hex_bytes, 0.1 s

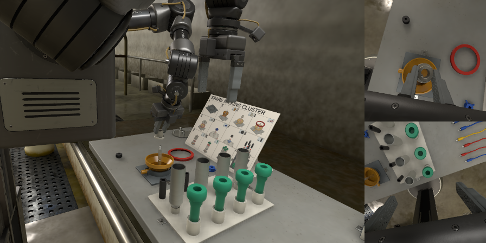R 83 80 531, 0 100 0, 44 0 -90, 110. L -63 288 836, -26 88 39, 83 0 56, 25. Base. Camera 460, 2 29 96, 100 -7 0

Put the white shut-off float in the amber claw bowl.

8008008008008008000007E37F4809800800800D97800800800
